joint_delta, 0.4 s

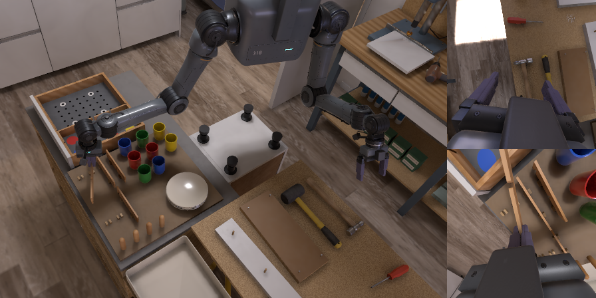R joints 2 19 73 76 5 -93 107, 142 -747 146, -4 -5 -100, 11 99 -6, 6. L joints 10 -3 8 110 -3 -90 -6, 559 280 305, 50 0 -87, 0 -100 1, 94. Torso joints 579. Camera 1136 -646 1443, -57 27 -78, 30 95 11

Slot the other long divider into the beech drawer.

R450461535559580493563494 L500500499500500500500500
